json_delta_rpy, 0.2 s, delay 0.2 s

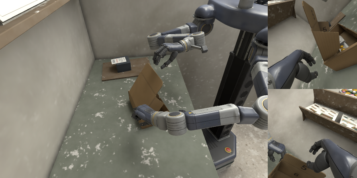R 487 17 1155, 72 10 -69, 69 -3 72, 30, tips 15 24 124, 24 69 125, 6 69 125, -10 40 66, -22 39 59. L 657 150 969, 36 -32 -87, -17 90 -40, 24, tips 15 -27 125, 24 -66 125, 6 -66 125, -10 -40 66, -22 -39 60. Base. Camera 800 626 1575, -21 -74 -64, -94 34 -9

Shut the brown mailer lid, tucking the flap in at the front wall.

{"left": {"position": {"x": 4.3, "y": -41.5, "z": -15.0}, "rotation": {"roll": 2.6, "pitch": -1.6, "yaw": -6.2}}}
